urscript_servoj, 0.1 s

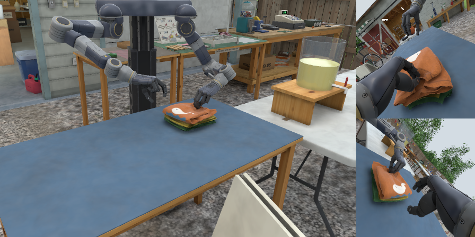R joints 52 92 -119 97 6 20 65, 492 -72 153, 26 41 -87, 24 85 47, 50, tips 15 14 125, 24 80 126, 7 79 126, -10 40 66, -21 39 60. L joints 74 35 -78 92 86 -71 -58, 447 154 65, 4 -36 -93, -45 82 -34, 0, tips 16 -44 122, 22 -57 125, 8 -52 123, -10 -43 56, -22 -42 51. Torso joints 566. Base. Camera 1772 -441 639, -86 32 -41, 33 94 3
servoj([0.9105, 1.6110, -2.0763, 1.6958, 0.1059, 0.3555, 1.1280]) # right
rq_move(122) # right
set_thumb([0.015, 0.014, 0.125]) # right
set_index([0.024, 0.080, 0.126]) # right
set_middle([0.007, 0.079, 0.126]) # right
set_ring([-0.010, 0.040, 0.066]) # right
set_little([-0.021, 0.039, 0.060]) # right
servoj([1.2887, 0.6135, -1.3641, 1.5984, 1.5055, -1.2430, -1.0097]) # left
rq_move(255) # left
set_thumb([0.016, -0.044, 0.122]) # left
set_index([0.022, -0.057, 0.125]) # left
set_middle([0.008, -0.052, 0.123]) # left
set_ring([-0.010, -0.043, 0.056]) # left
set_little([-0.022, -0.042, 0.051]) # left
set_torso([0.566])
set_base([0.000, 0.000, 0.0000])

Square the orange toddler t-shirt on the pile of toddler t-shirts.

rq_move(121) # right
set_middle([0.007, 0.080, 0.126]) # right
servoj([1.2938, 0.6096, -1.3639, 1.6002, 1.5068, -1.2424, -1.0180]) # left
set_thumb([0.018, -0.067, 0.111]) # left
set_index([0.020, -0.043, 0.119]) # left
set_middle([0.006, -0.043, 0.118]) # left
set_base([0.000, 0.000, 0.0003])
